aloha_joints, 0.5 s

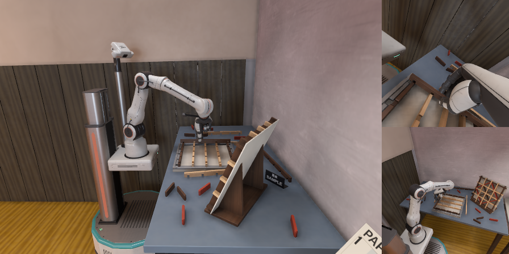R joints 23 14 101 4 104 -156, 504 -51 66, -2 7 -100, -1 100 7, 4, tips 21 53 177, 34 79 178, 8 79 178, -15 61 80, -31 60 73. Torso joints 350. Base. Camera 504 -1375 554, -4 96 -29, 100 3 -3
[0.403, 0.245, 1.763, 0.068, 1.813, -2.719, 0.03, 0.021, 0.053, 0.177, 0.034, 0.079, 0.178, 0.008, 0.079, 0.178, -0.015, 0.061, 0.080, -0.031, 0.060, 0.073, 0.350, 0.000, 0.000, 0.000]

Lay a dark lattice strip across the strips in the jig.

[0.403, 0.249, 1.779, 0.083, 1.789, -2.722, 0.00, 0.023, 0.079, 0.167, 0.031, 0.066, 0.173, 0.008, 0.065, 0.172, -0.015, 0.061, 0.079, -0.031, 0.060, 0.073, 0.350, 0.000, 0.000, 0.000]
